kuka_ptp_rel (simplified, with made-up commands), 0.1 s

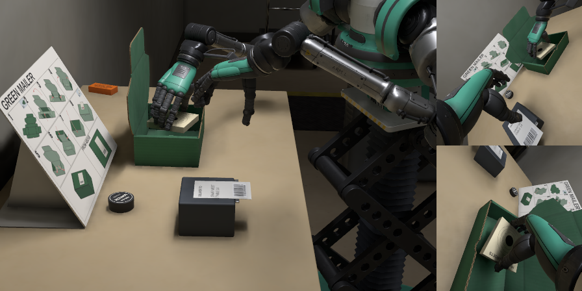R joints 40 36 -34 110 50 -74 -19, 524 -113 871, 18 -11 -98, 54 84 0, 96, tips 15 -12 123, 21 102 126, 4 99 126, -12 98 122, -28 95 107. L joints 33 67 -14 124 84 -63 -5, 471 201 1001, 15 -15 -98, -69 69 -21, 85, tips 15 3 124, 21 -97 126, 4 -97 125, -13 -97 122, -28 -98 106. Torso joints 232. Base. Camera 773 1417 1446, -21 -90 -39, -97 22 2

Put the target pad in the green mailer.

R: PTP_REL {A1 -1.29, A2 0.48, A3 -0.02, A4 -0.71, A5 0.09, A6 1.82, A7 -1.56}
R: GRIP(82.4)
